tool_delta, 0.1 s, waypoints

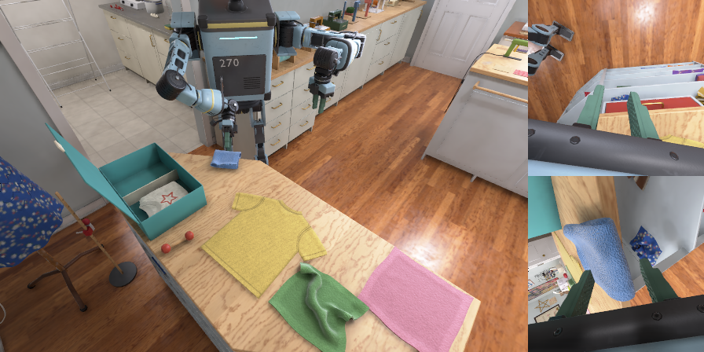R -172 794 1006, 0 58 -81, 0 81 58, 62. L 234 578 1006, 1 100 0, 47 0 -88, 32. Base. Camera 818, 0 70 71, 100 0 0

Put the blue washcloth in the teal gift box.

R500486523498500500500 L500499499 B500500500
